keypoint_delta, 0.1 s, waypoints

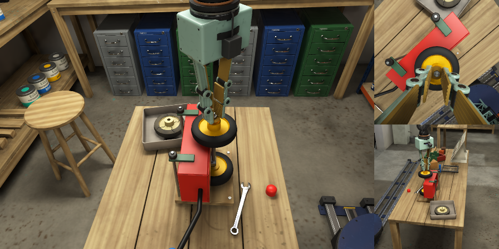R 38 417 487, 0 100 0, 82 0 57, 22. Base. Camera 1453, -4 69 73, 100 7 0

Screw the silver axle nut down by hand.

R500500500519500512483500487 B500500500
